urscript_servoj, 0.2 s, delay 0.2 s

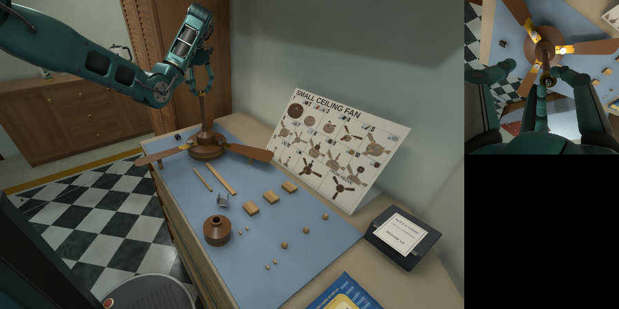R joints -23 45 86 37 -107 135, 533 257 288, 0 0 -100, -5 -100 0, 52, tips 0 -56 153, 22 13 155, -20 11 155. Torso joints 804. Base. Camera 200 -506 566, 43 69 -58, 84 -54 -2
servoj([-0.3946, 0.7870, 1.5055, 0.6514, -1.8728, 2.3523])
rq_move(164)
set_thumb([0.000, -0.056, 0.153])
set_index([0.022, 0.013, 0.155])
set_middle([-0.020, 0.011, 0.155])
set_torso([0.804])
set_base([0.000, 0.000, 0.0000])

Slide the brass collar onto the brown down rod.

servoj([-0.4596, 0.8034, 1.3942, 0.4991, -1.8660, 2.3119])
rq_move(190)
set_thumb([0.000, -0.056, 0.152])
set_index([0.011, 0.007, 0.152])
set_middle([-0.010, 0.006, 0.151])
